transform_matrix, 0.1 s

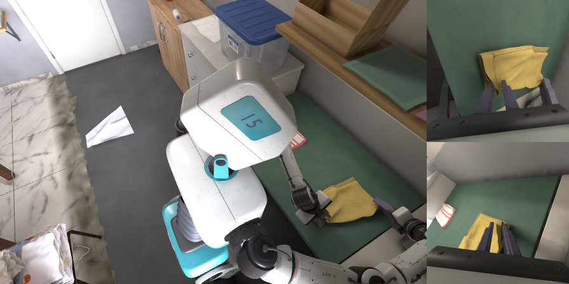R 666 -270 485, 31 68 -66, 33 -73 -60, 24. L 429 -212 475, 50 -24 -83, 86 17 47, 24. Base. Camera -81 -307 1452, 23 54 -81, 90 -44 -4
right matrix: 0.891 0.331 0.310 0.666 0.035 -0.731 0.682 -0.270 0.452 -0.597 -0.663 0.485; gripper: 0.024
left matrix: -0.027 0.864 0.503 0.429 0.956 0.170 -0.241 -0.212 -0.294 0.474 -0.830 0.475; gripper: 0.024
base: 0.000 0.000 0.000

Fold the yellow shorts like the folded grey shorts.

right matrix: 0.891 0.332 0.309 0.664 0.035 -0.729 0.683 -0.267 0.452 -0.599 -0.662 0.487
left matrix: -0.024 0.864 0.503 0.433 0.956 0.167 -0.242 -0.211 -0.294 0.475 -0.830 0.477
